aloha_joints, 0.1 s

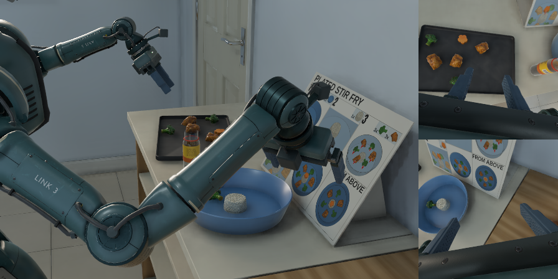R joints 54 40 -17 82 -112 91 -24, 604 -301 220, 47 44 -76, 67 -74 -1, 110. L joints 25 69 -7 105 -103 76 -3, 502 405 187, 55 -22 -81, -36 -93 1, 54. Torso joints 385. Base. Camera 193 -1068 611, 27 89 -37, 96 -28 1
[0.429, 1.201, -0.122, 1.830, -1.789, 1.332, -0.054, 0.49, 0.939, 0.692, -0.304, 1.439, -1.947, 1.582, -0.427, 1.00, 0.385, 0.000, 0.000, 0.000]

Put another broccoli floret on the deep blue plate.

[0.254, 1.222, -0.055, 1.749, -1.774, 1.204, -0.154, 0.49, 0.938, 0.692, -0.305, 1.440, -1.948, 1.582, -0.426, 1.00, 0.385, 0.000, 0.000, 0.000]
